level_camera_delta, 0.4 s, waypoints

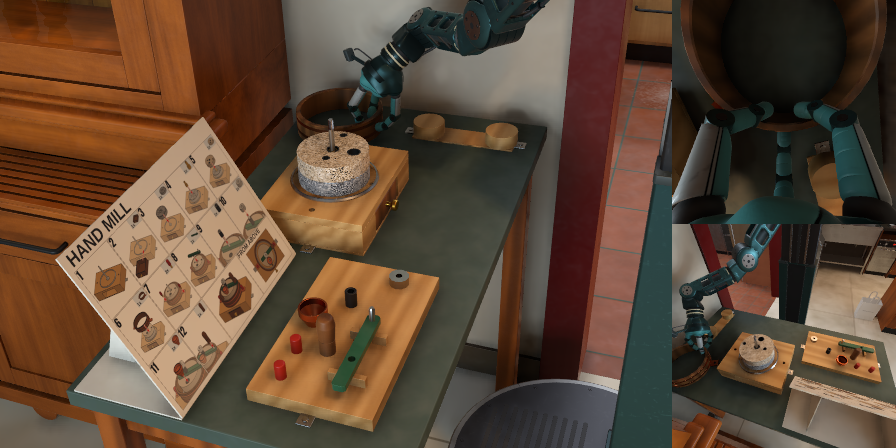R 20 941 1743, -25 95 18, 90 15 42, 29, tips 0 -24 152, 20 11 153, -20 11 153. Base. Camera 1785, -3 57 82, 100 6 0

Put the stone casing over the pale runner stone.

R500501500500500500494t500505500i495497500m504497500
